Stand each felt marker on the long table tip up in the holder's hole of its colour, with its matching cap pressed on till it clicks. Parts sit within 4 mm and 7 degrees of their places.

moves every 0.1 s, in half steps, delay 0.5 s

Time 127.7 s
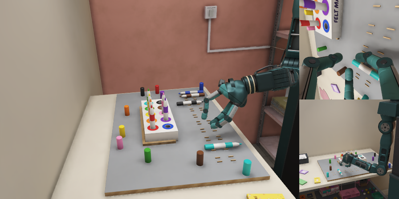C524 R550601421441580489580556480032t500475652i521512653m478512653e637574475

hold
hold
hold
R499514502
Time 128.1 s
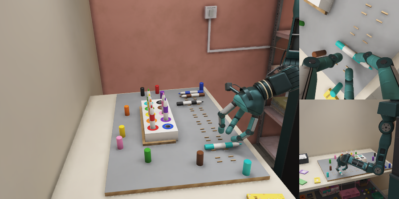C524 R558605413453588496588547507032t500475652i521512653m478512653e635574471

R499526502500498500500
R499532502
R499532502
R500526500
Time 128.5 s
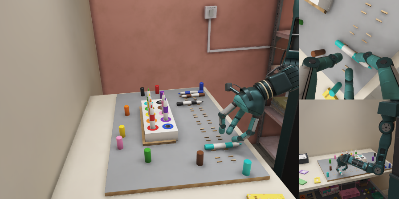C524 R558605413453588496588547507032t500475652i521512653m478512653e635574471

R500516500
R500508500
hold
hold
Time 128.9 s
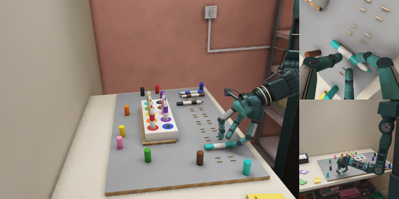C524 R558611413453588496588547508032t500475652i521512653m478512653e636574473

hold
Ri492496500m508496500
hold
Ri492495500m508495500
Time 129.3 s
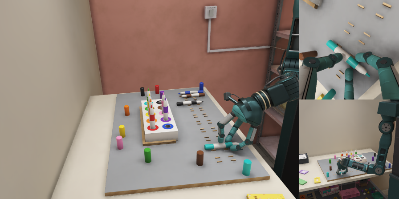C524 R558613413453588496588547507032t500475652i521512653m478512653e636574473

hold
Ri495497499m506496499
Ri493496497m509495497
Ri491495496m511494495
Ri489493494m513493493
Ri487492493m513492492
